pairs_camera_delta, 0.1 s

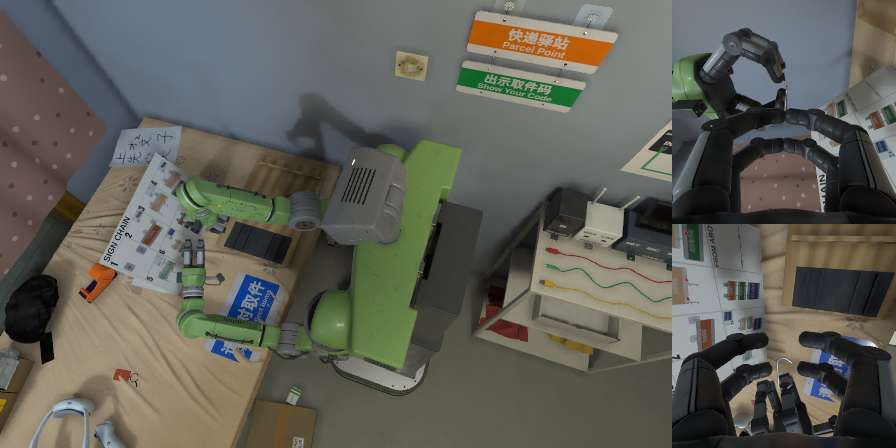R -407 0 1306, -16 31 94, 96 26 8, 29, tips 18 -23 131, 18 23 131, -18 22 130, -18 -21 130. L -437 48 1279, -6 -96 28, -25 28 93, 0, tips 18 7 130, 18 -6 130, -18 -6 130, -18 6 130. Base. Camera 1416, -7 -42 -90

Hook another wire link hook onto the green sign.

R: position x=+2 y=-4 z=-14 grip=-2 thumb thumb_x=+0 thumb_y=+0 thumb_z=+0 index index_x=+0 index_y=-1 index_z=+0 middle middle_x=+0 middle_y=+0 middle_z=+0 ring ring_x=+0 ring_y=+0 ring_z=+0 | L: position x=+0 y=+0 z=+0 thumb thumb_x=+0 thumb_y=-5 thumb_z=-3 index index_x=+0 index_y=+7 index_z=-4 middle middle_x=+0 middle_y=+7 middle_z=-4 ring ring_x=+0 ring_y=-7 ring_z=-4 | base forward=+0 left=+0 turn_left=+0.0
